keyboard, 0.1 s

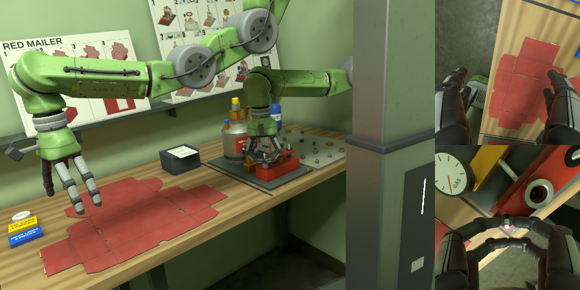R 105 390 961, 0 100 0, 98 0 -18, 15, tips 19 -16 131, 18 15 131, -18 7 130, -18 -6 130. L -345 279 619, 0 100 0, -74 0 68, 126, tips 18 74 147, 18 -74 147, -18 -74 147, -18 74 147. Base. Camera 458, -4 31 95, 99 12 0

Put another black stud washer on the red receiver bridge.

R> x14 thumb 0 -1 1 index 0 4 2 middle 0 2 1 ring 0 -2 1
